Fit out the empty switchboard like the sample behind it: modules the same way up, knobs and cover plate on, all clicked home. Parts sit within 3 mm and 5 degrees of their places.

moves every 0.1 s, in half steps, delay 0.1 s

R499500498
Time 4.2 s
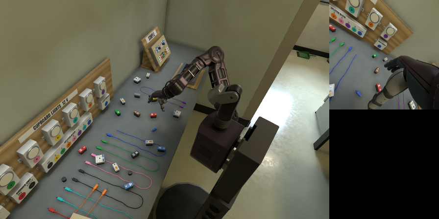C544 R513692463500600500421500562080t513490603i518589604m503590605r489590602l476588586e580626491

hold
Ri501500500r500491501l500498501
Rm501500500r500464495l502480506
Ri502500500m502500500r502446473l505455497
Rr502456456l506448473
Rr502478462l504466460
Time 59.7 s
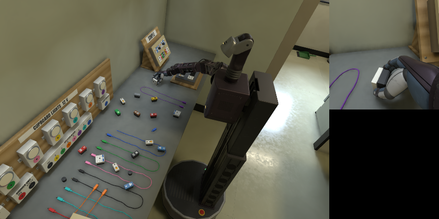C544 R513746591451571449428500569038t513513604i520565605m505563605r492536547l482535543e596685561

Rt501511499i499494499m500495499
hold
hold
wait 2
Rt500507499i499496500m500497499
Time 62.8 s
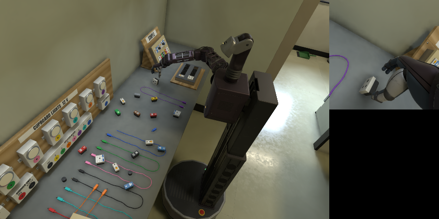C544 R512729591500600500427501569056t513505604i520574605m505574605r492534555l482533550e594665567

hold
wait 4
R500488498
R501476496t500498500i500502500m500502500
R501468496502500500500
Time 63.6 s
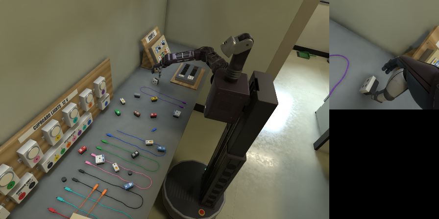C544 R512728591500600499427501569056t513505604i520574605m505574605r492534555l482533550e594664568

R500468498
R500478500
R499490498
hold
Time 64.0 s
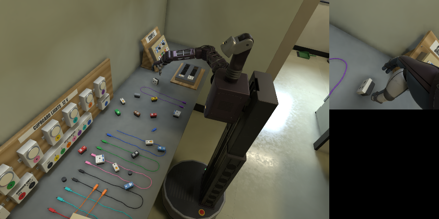C544 R512723591500600500427500569059t513503604i520576605m505575605r492534555l482533550e595662568

hold
hold
B498504500
B492515500
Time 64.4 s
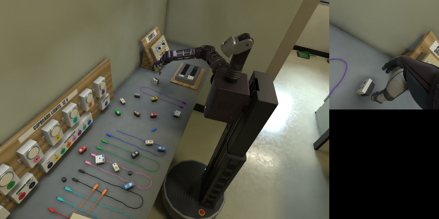C544 R512723591500600500427500569059t513503604i520576605m505575605r492534555l482533550e595663567

B485527499
B482533499
B484530499
B490518500
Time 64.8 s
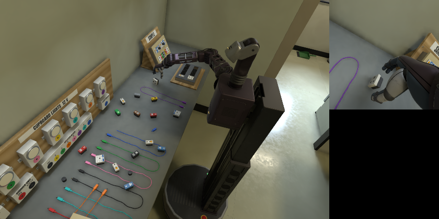C544 R517722574500600501427499569060t513503604i520576605m505575605r492534555l482533550e599662554

hold
hold
R498506508
hold
